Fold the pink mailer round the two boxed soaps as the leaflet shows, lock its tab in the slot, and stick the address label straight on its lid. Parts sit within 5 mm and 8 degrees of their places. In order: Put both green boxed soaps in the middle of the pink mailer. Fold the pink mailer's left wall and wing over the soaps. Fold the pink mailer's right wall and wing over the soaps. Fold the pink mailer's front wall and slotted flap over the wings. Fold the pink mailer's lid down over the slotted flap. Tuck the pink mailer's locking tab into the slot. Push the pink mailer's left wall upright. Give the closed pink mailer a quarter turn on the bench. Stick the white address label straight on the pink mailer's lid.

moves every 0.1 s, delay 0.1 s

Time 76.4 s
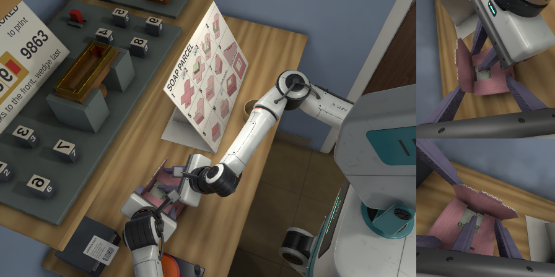C557 R464732365440571536529477593041e550673399 L460727346496579561580539455094e487684235

R504501508
R504501508
R504501508
hold
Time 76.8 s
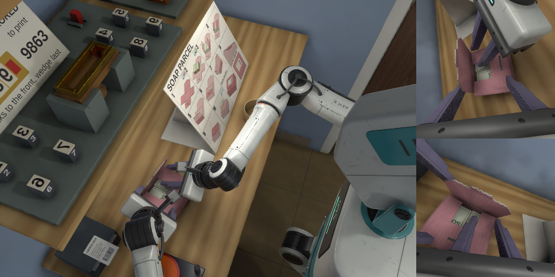C557 R466732368439571536529478593041e552673403 L460727346496579561580539455093e487684235

hold
hold
R499495496499495498496
R499491491497489496490
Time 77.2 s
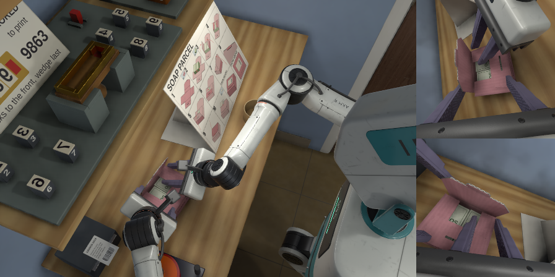C557 R466732369439571535528478593041e552673404 L460727346495579561580539455093e487684235

R497494490496485495500
R495499491495483494484
R495502492495483494500
R495503492495482495494
